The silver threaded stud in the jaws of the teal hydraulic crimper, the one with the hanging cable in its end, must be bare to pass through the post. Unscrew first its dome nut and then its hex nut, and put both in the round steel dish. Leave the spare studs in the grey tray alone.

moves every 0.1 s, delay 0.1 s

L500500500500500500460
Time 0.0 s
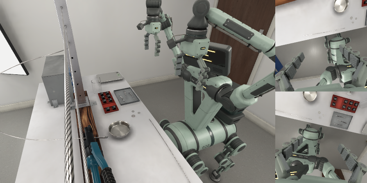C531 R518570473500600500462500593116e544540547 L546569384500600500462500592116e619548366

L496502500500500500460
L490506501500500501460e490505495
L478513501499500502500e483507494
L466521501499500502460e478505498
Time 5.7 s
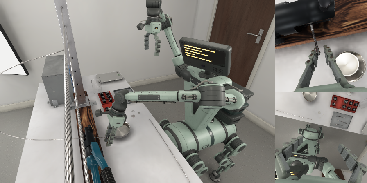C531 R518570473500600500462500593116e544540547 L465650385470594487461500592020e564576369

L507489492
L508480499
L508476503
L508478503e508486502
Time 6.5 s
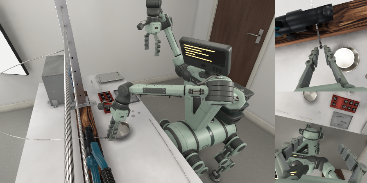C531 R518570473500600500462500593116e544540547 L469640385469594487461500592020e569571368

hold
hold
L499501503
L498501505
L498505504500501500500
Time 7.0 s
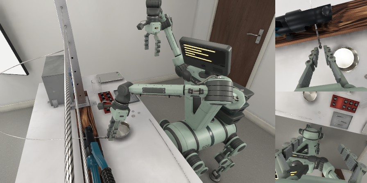C531 R518570473500600500462500593116e544540547 L469640386469594487461500592020e568571369

L497509501
L497511500
L497510498
L500507493
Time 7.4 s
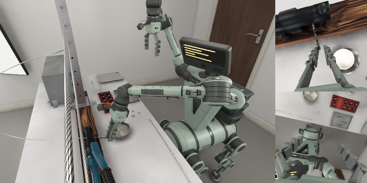C531 R518570473500600500462500593116e544540547 L468643387469594487461500592020e567572369

L504502489
L505495492
L504490499
L504489501
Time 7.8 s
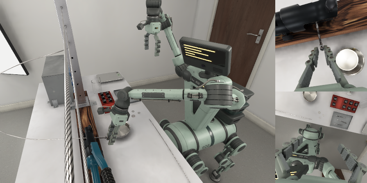C531 R518570473500600500462500593116e544540547 L468644384469594488462500592020e568573367

L504490501
L501494503
L498497505
L498500504
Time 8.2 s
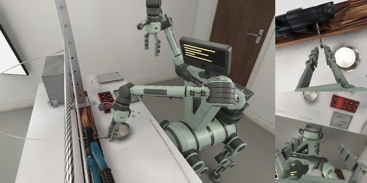C531 R518570473500600500462500593116e544540547 L470640385469594487462500592020e569572367

hold
hold
hold
L499499503
L497500506
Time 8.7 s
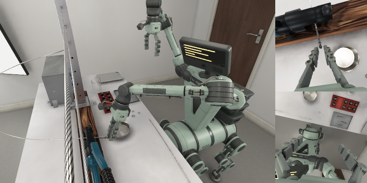C531 R518570473500600500462500593116e544540547 L469640386469594487462500592020e569572368

L497503504
L497507501
L497509500
L497509499
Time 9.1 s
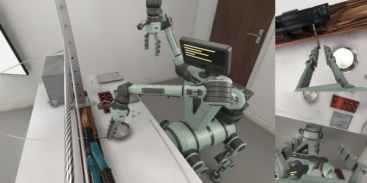C531 R518570473500600500462500593116e544540547 L468641387469594487461500592020e567572369

L501506494
L504501489e506498496
L504496492
L504492498
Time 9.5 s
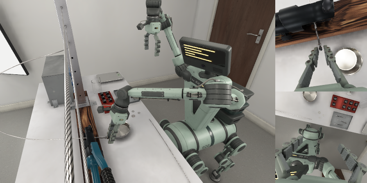C531 R518570473500600500462500593116e544540547 L468644384469594487462500592020e568573367

L503491500
L503492501
L501495503
L499498505
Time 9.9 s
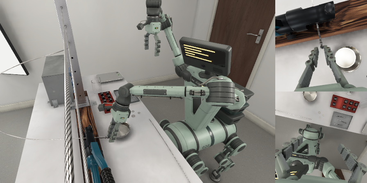C531 R518570473500600500462500593116e544540547 L470641384469594488462500592020e569571367

L498500504
hold
hold
hold
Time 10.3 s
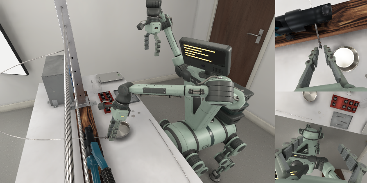C531 R518570473500600500462500593116e544540547 L469640386469594487462500592020e569571368

L499500503
L497501505
L496506504
L496511500
L496514499
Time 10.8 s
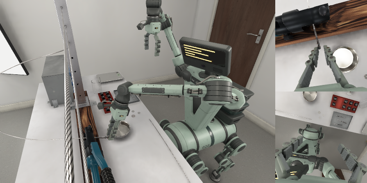C531 R518570473500600500462500593116e544540547 L468641387469594487461500592020e567572369

L496513499
L498508497
L501500495
L506488497
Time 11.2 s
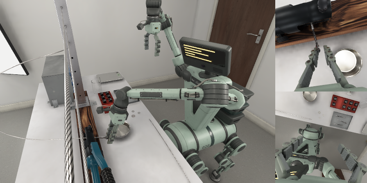C531 R518570473500600500462500593116e544540547 L467646386469594487462500592020e566574369

L508480501
L505484502
hold
hold
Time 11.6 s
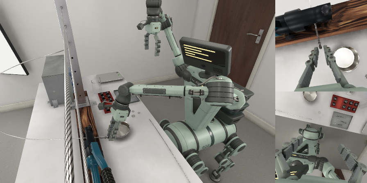C531 R518570473500600500462500593116e544540547 L469640386469594487462500592020e569572368

hold
L499500503
L498501505
L497504503
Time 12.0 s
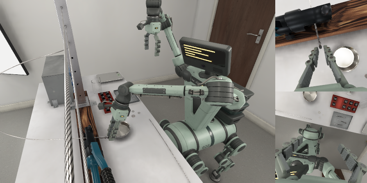C531 R518570473500600500462500593116e544540547 L469640386469594487462500592020e568572368

L497507501
L497509500
L497509499
L499505497e499499501
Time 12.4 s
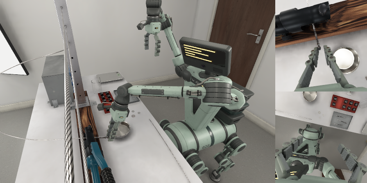C531 R518570473500600500462500593116e544540547 L468643387469594487461500592020e567573368

L502500496
L504492497
L505487499
L504490501
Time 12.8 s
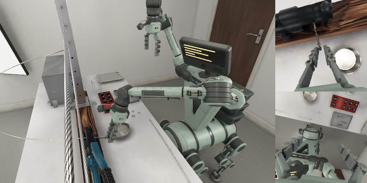C531 R518570473500600500462500593116e544540547 L468643385469594487462500592020e568572368

hold
hold
hold
L498500502
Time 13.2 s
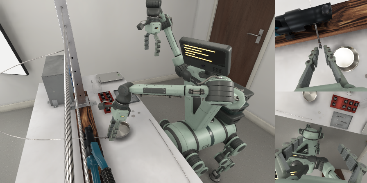C531 R518570473500600500462500593116e544540547 L469640386469594487462500592020e569571368

L497500505
L497502504
L498504501
L498506500
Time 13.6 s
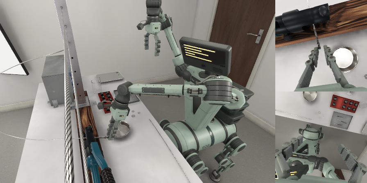C531 R518570473500600500462500593116e544540547 L468641387469594487461500592020e568571369

L498507499
L500504497
L502500495
L503495497
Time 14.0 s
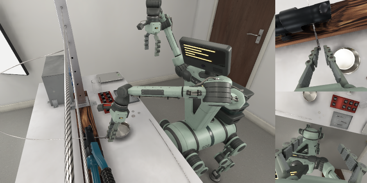C531 R518570473500600500462500593116e544540547 L468643386469594487462500592020e567572369

L504491499
L503493500
L501497500
hold
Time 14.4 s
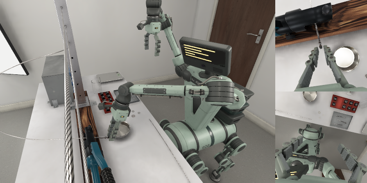C531 R518570473500600500462500593116e544540547 L469640385469594487462500592020e569571368

hold
L499500501493497497500
L498501502484494494500
L497501504476491490500e467498545
L497501503470488487500e458511555
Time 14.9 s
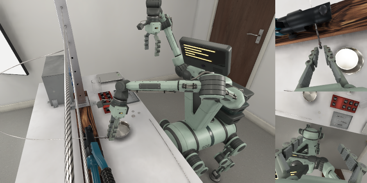C531 R518570473500600500462500593116e544540547 L469640386476593471457517588020e564569374

L496503502467487487500e455523562
L496503502466488487500e457533566
L496503502467488487500e461549562
L497502502468488488500e467565556
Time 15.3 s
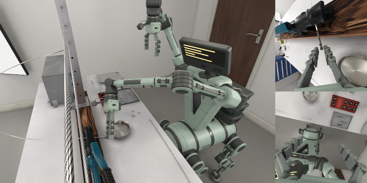C531 R518570473500600500462500593116e544540547 L467641387503570428451564559020e546578400

L498503502475491490500
L499503502482494493489e488552537
L500500500490497496500
hold
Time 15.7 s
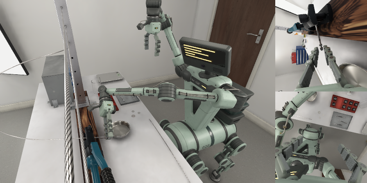C531 R518570473500600500462500593116e544540547 L466642388521542412455585529020e535604421

L500500499499500500500
hold
L500500500500500500497
hold
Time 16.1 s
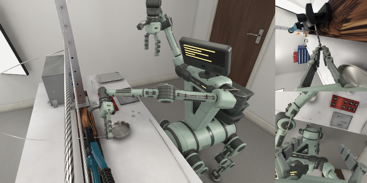C531 R518570473500600500462500593116e544540547 L466642388522540411456585527010e535607423

hold
hold
L500499499505502502500
L501499499512504505500
L502498498519507508500
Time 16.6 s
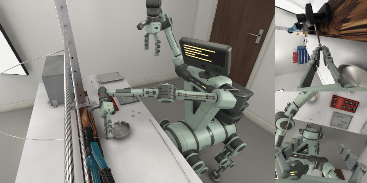C531 R518570473500600500462500593116e544540547 L466642387520543412455584530009e535604420

L502498498525510510500
L502497498528510512500
L502498498529510512500
L502498498530511511500
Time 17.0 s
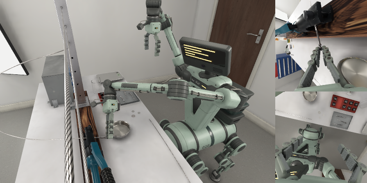C531 R518570473500600500462500593116e544540547 L467641387501571430451561562009e544586396

L502498497530511511500
L502499497529510512500
L502499498527510511500
L502498498522508509500
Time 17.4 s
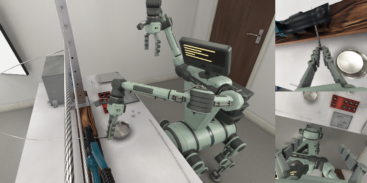C531 R518570473500600500462500593116e544540547 L468641386478592468456519588009e559584370

L501499499515505506500
L502500500508503503500
L504501502
hold
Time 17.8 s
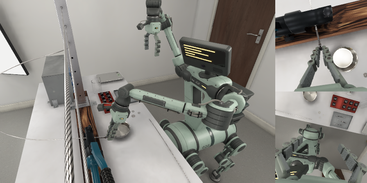C531 R518570473500600500462500593116e544540547 L468640385467594493464494593009e568589358

L502501501
hold
hold
L506502502
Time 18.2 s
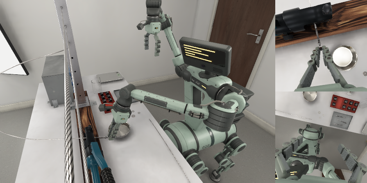C531 R518570473500600500462500593116e544540547 L469641386467594494464493593009e569589357

L513504506
L517502514501500496500
L517499525502500490500
L514498539502499487500
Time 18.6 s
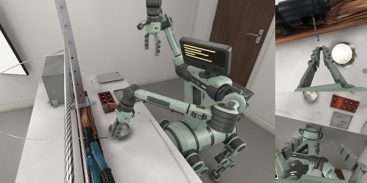C531 R518570473500600500462500593116e544540547 L474642389469595494464494593009e570589356

L509500547502499487500e474492528
L504506548503500487500e471496532
L501511543503500487500
L501514528502500489500
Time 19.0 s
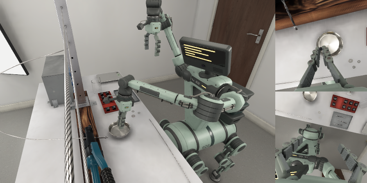C531 R518570473500600500462500593116e544540547 L478642408488599498462497593009e560586367

L500513514501500492500
L500508504
hold
hold
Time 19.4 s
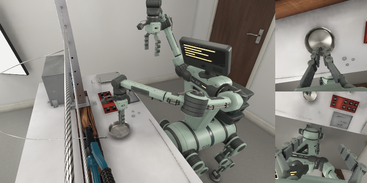C531 R518570473500600500462500593116e544540547 L478647416500600499462501592009e553589375

L500500500
L500502500
L500511499
L499519498
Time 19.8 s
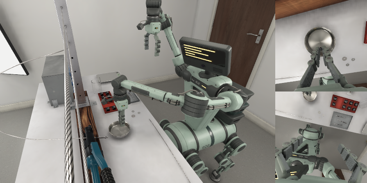C531 R518570473500600500462500593116e544540547 L478648416500600500462500592009e553589375

L499519498
L500514499
L501507500
L500502500
